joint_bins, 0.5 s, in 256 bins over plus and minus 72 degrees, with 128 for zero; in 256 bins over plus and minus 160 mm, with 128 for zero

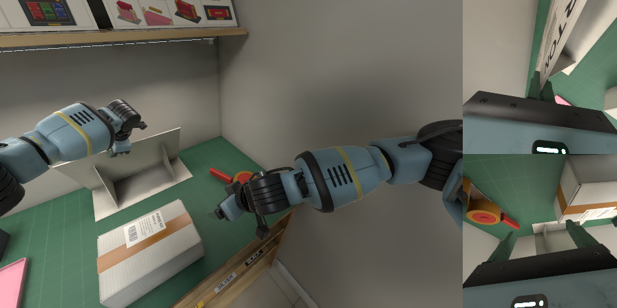R joints 109 28 -110 121 45 -52 70, 445 -3 193, 47 43 -77, -67 74 0, 100. L joints 102 31 -92 57 54 -93 155, 653 406 237, 18 57 -80, -73 -47 -50, 3. Torso joints 492. Base. Camera 133 -5 627, 78 -4 -62, -6 -100 0

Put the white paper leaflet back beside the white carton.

128 128 128 128 128 128 128 232 136 132 133 141 130 114 128 1 128 128 128 128
